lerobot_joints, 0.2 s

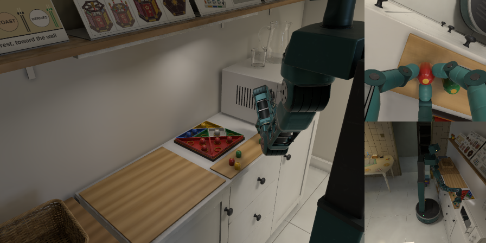R joints 39 29 90 -29 -89 -138, 427 -347 839, 0 0 -100, -4 100 0, 20, tips 0 -18 152, 17 10 152, -15 9 152. Torso joints 626. Base. Camera -306 685 1568, 71 -52 -47, -60 -80 -4
{"j1.pos": 38.6, "j2.pos": 28.5, "j3.pos": 89.5, "j4.pos": -29.5, "j5.pos": -89.4, "j6.pos": -138.1, "grip.pos": 14, "thumb_x.pos": 0.0, "thumb_y.pos": -18.0, "thumb_z.pos": 152.4, "index_x.pos": 16.5, "index_y.pos": 9.5, "index_z.pos": 152.2, "middle_x.pos": -15.4, "middle_y.pos": 8.9, "middle_z.pos": 152.5, "t1.pos": 626.1, "forward.pos": 0.0, "left.pos": 0.0, "turn_left.pos": 0.0}

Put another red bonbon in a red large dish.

{"j1.pos": 38.6, "j2.pos": 29.6, "j3.pos": 91.5, "j4.pos": -29.5, "j5.pos": -92.1, "j6.pos": -139.6, "grip.pos": 4, "thumb_x.pos": 0.0, "thumb_y.pos": -12.0, "thumb_z.pos": 149.4, "index_x.pos": 9.5, "index_y.pos": 5.5, "index_z.pos": 148.2, "middle_x.pos": -7.4, "middle_y.pos": 4.9, "middle_z.pos": 148.5, "t1.pos": 626.1, "forward.pos": 0.0, "left.pos": 0.0, "turn_left.pos": 0.0}
